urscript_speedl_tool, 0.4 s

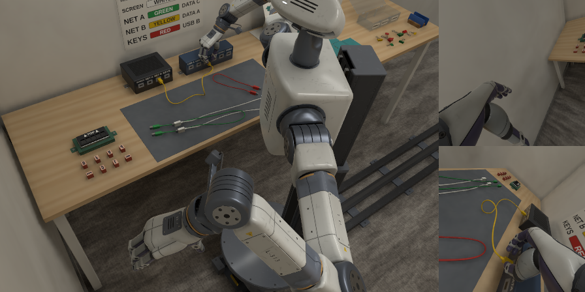R -6 1028 1443, -3 100 -3, -82 -4 -57, 20, tips 14 29 124, 24 64 125, 6 65 126, -10 40 62, -22 39 57. L -70 668 320, 0 100 0, 100 0 5, 96, tips 15 12 123, 21 -106 124, 4 -106 125, -13 -107 122, -28 -104 102. Base. Camera 1097, 3 75 66, 100 -4 0

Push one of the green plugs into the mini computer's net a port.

speedl(in_tool([0.121, 0.117, -0.020, 0.07, -0.01, -0.41]), a=5) # right
rq_move(223) # right
set_thumb([0.002, 0.011, 0.000]) # right
set_index([0.000, -0.008, 0.000]) # right
set_middle([0.000, -0.013, -0.002]) # right
set_ring([0.000, 0.000, 0.009]) # right
set_little([-0.001, 0.000, 0.005]) # right
speedl(in_tool([0.000, 0.000, 0.000, 0.00, 0.00, 0.00]), a=5) # left
rq_move(0) # left
set_thumb([0.000, 0.000, 0.000]) # left
set_index([0.000, 0.000, 0.000]) # left
set_middle([0.000, 0.000, 0.000]) # left
set_ring([0.000, 0.000, 0.000]) # left
set_little([0.000, 0.000, 0.000]) # left
set_base([0.000, 0.000, 0.000])
